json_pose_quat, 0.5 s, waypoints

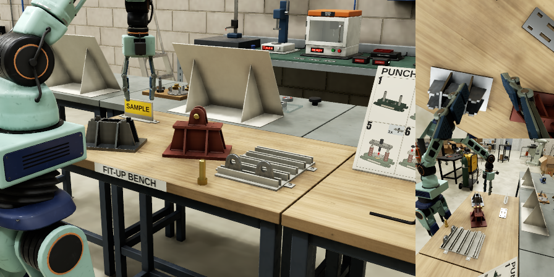R 529 119 148, -2 1 -100, 76 -65 -1, 64. Base. Camera -620 -918 470, 79 53 -29, 56 -83 1
{"arm": {"position": [0.529, 0.119, 0.148], "rotation": [0.005, -0.909, -0.418, 0.006], "gripper": 0.064}, "base": [0.000, 0.000, 0.000]}

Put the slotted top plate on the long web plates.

{"arm": {"position": [0.689, 0.046, 0.096], "rotation": [-0.001, -0.740, -0.673, 0.004]}}
